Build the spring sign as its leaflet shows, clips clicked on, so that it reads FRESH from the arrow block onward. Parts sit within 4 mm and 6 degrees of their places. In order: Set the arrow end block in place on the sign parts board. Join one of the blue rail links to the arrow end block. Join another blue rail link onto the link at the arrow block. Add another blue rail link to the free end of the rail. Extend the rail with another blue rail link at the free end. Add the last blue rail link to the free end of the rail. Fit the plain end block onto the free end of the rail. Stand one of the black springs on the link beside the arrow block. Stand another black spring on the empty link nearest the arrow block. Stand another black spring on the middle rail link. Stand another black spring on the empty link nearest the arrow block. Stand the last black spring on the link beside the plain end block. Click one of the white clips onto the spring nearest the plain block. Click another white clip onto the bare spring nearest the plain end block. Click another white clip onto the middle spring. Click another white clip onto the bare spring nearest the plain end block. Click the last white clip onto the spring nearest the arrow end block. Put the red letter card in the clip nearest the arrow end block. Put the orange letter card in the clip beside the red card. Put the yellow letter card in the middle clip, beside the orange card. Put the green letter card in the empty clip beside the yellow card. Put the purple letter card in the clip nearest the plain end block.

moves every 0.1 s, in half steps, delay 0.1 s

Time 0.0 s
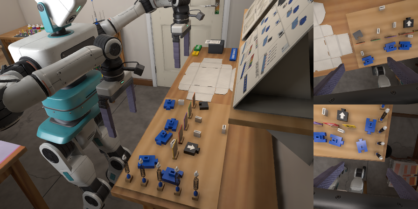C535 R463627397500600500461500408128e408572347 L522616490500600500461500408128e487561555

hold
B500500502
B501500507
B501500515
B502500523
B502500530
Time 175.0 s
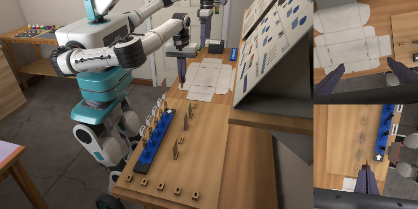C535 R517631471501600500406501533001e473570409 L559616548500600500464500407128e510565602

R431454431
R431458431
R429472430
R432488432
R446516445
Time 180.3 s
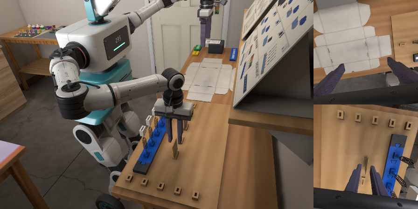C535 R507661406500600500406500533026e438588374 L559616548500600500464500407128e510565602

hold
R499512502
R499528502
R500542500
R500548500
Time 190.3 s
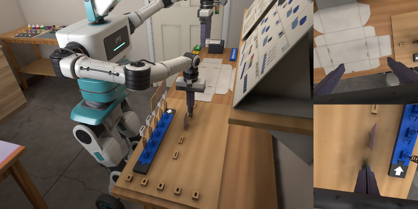C535 R529671470500600500406500533001e478591415 L559616548500600500464500407128e510566602

R494420494
R483410481
R472410468e476446461
R460418457
R451428448
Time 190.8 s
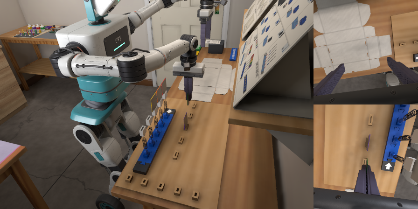C535 R525648464501600501406501533001e473578406 L559616548500600500464500407128e510566602

R445436439
R440444435
R440450432
R438454431
R437456428
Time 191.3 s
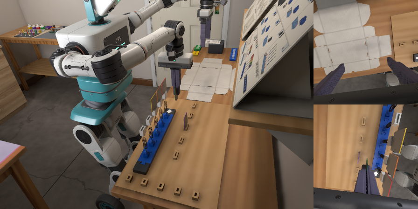C535 R509632447501600501406501533001e457572389 L559616548500600500464500407128e510566602

R435458427
R433462428
R434468426e419494457
R437482428
R440498432
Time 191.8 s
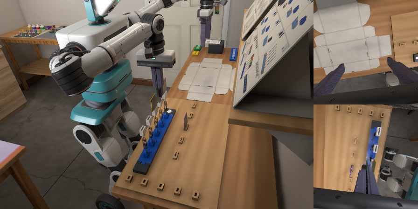C535 R491621426501600501406501533001e434571375 L559615548500600500464500407128e510565602

R452522446
R466542463
R481546480
R493538492
R499522497
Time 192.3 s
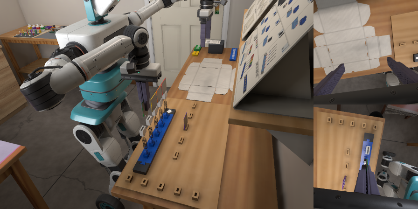C535 R481629416500600501406500533001e422577370 L559616548500600500464500407128e510565602

hold
hold
hold
hold
R503502511
R506504522498502499500
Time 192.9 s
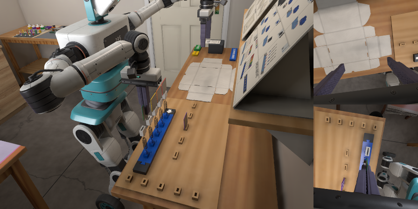C535 R481631416500600500406500533001e423578370 L559616548500600500464500407128e510565602

R508506523
R507506516
R503506506
R499508502
R500512500
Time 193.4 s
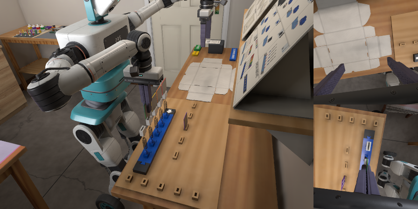C535 R483633420500600500406501534001e427577371 L559616548500600500464500407128e510565602

R500516500
R500514500
R500510500
R500506500
hold
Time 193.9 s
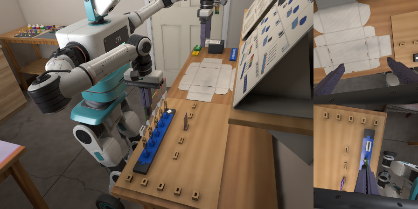C535 R483636420500600500406500534001e426579371 L559616548500600500464500407128e510565602

hold
R500500500500500500519
hold
hold
hold
hold
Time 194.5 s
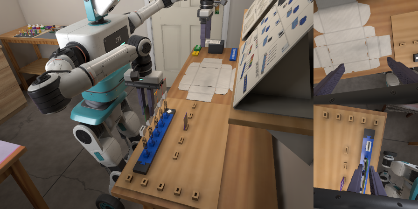C535 R483636420500600500406501534020e426579371 L559616548500600500464500407128e510565602

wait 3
R500484500e501486503
R502464501
R506442506
R516430512500500500506
R531440522
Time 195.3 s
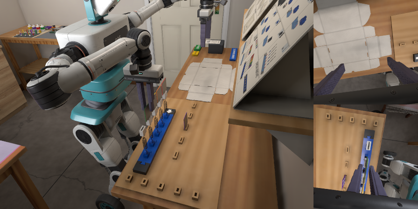C535 R484626421501600500406501534020e429573373 L559616548500600500464500407128e510565602

R544462532
R559494542
R570522551e574490539
R574544553
R572554552500500500500
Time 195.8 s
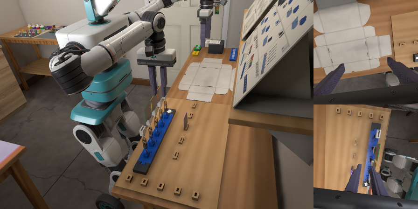C535 R499623432500600499406500534026e448570382 L559616548500600500464500407128e510565602

R569564548
R564572545
R557580541
R551584536
R540588527501498498500
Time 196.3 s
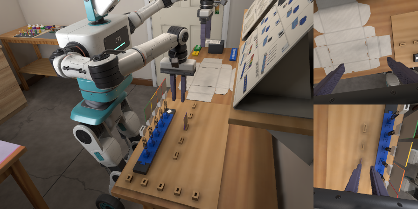C535 R516642445499600499406499534026e464578394 L559616548500600500464500407128e510565602

R527586517
R516568509
R507546504
R502524501
hold
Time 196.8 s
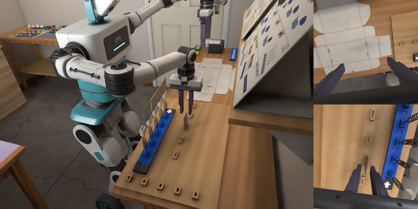C535 R522660448499600500406499533026e468587397 L559616548500600500464500407128e510565602

hold
hold
R500514500
R500528500501500498500
R500542500
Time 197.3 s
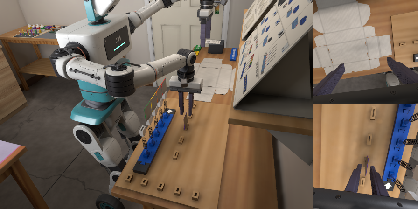C535 R522663448500600500406500533026e467588397 L559616548500600500464500407128e510565602

R500546500
R500540500
R500528500
R500518500
R500508500
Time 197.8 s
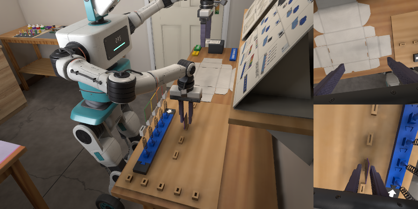C535 R522673448500600500406500533026e468593397 L559616548500600500464500407128e510565602

R500504500
hold
hold
R500498500500500500474
hold
R500500500
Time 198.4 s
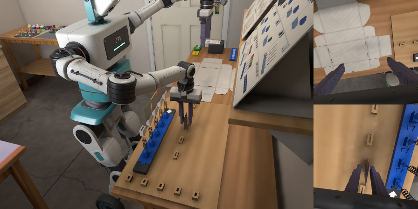C535 R522674448500600500406500533026e468593397 L559616548500600500464500407128e510565602

hold
hold
hold
hold
hold
R500482500
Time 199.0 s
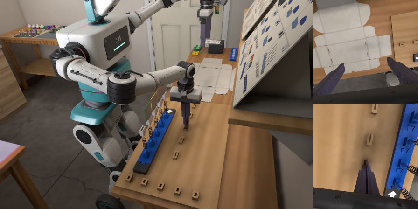C535 R522674448500600500406500533001e468593397 L559616548500600500464500407128e510565602

R500460500
R499432497e496458495 Le500500500
R493414492
R479406479
R466406467
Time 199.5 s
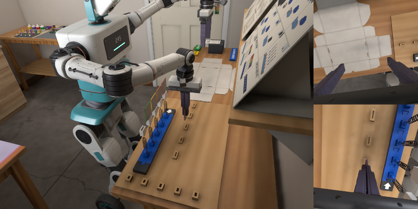C535 R520654446501600500406501533001e465583394 L559616548500600500464500407128e510566602

R455414454
R446424445
R440434439
R436442434
R433446431
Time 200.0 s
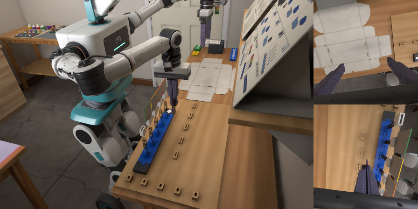C535 R505634430501600500406501533001e448575381 L559616548500600500464500407128e510566602

R432450430
R431454427
R429460426e414494470
R429472426
R430486429
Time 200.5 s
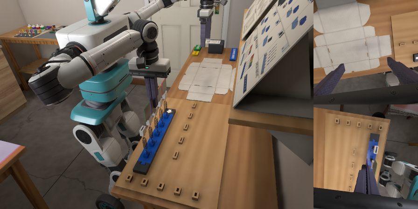C535 R486622410501600500406501533001e423574371 L559616548500600500464500407128e510565602

R442514440
R458538456
R477546476
R492540489
R499524497
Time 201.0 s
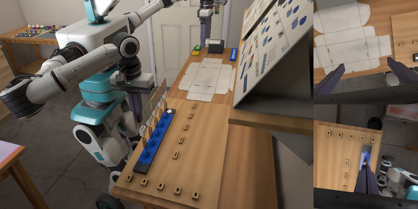C535 R476630400500600500406500533001e409580368 L559616548500600500464500407128e510565602

R500508500
hold
hold
R503502511
R506504522
R508506523
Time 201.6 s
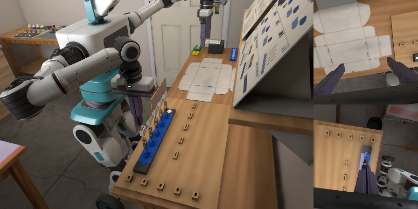C535 R476631401500600500406500533001e411580368 L559616548500600500464500407128e510565602

R507506516
R505506507
R501508503
R500512500
R500514500
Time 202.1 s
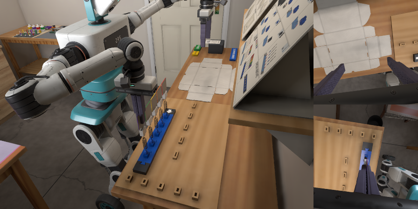C535 R477633404500600500406500533001e413580368 L559616548500600500464500407128e510565602

R500514500
R500512500
hold
hold
R500502500500500500519
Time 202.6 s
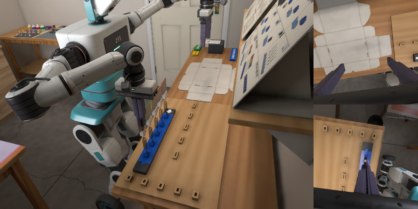C535 R477636405500600500406500533001e412581368 L559616548500600500464500407128e510565602

hold
hold
hold
hold
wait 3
R500482500
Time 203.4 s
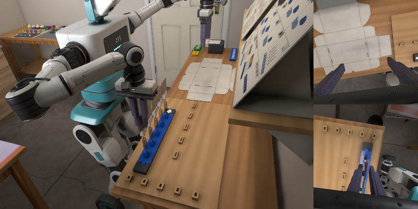C535 R477636405500600500406500533020e412581368 L559616548500600500464500407128e510565602

R500462500500500500540e505482503
R500440500498500499540e507474504
R504426497500500500540e513472505
R525428491500500500540
R546442482500500500531
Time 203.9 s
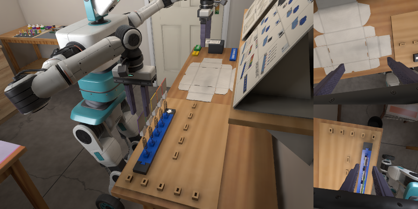C535 R480620404501600500406501533060e416575370 L559615548500600500464500407128e510565602

R571462476
R588480469
R592492467e564470524
R587496468e556468527
R567496475
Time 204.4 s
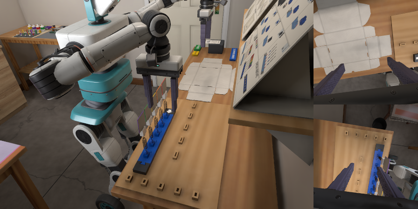C535 R502614396500600500406500533070e433568375 L559616548500600500464500407128e510566602

R544500483498500499500
R521502491
R506502497
hold
hold
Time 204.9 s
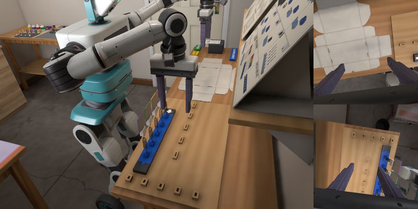C535 R508614394500600500406500533070e438567377 L559616548500600500464500407128e510566602

hold
hold
hold
hold
hold
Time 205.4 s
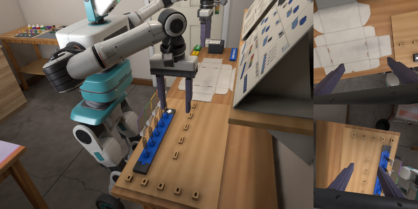C535 R508614394500600500406500533070e438568377 L559616548500600500464500407128e510566602

hold
hold
hold
hold
hold
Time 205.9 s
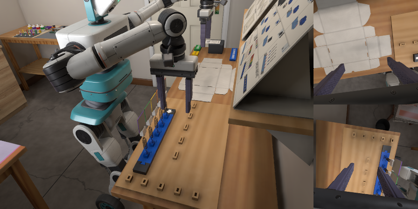C535 R508614394500600500406500533070e438568377 L559616548500600500464500407128e510566602

done
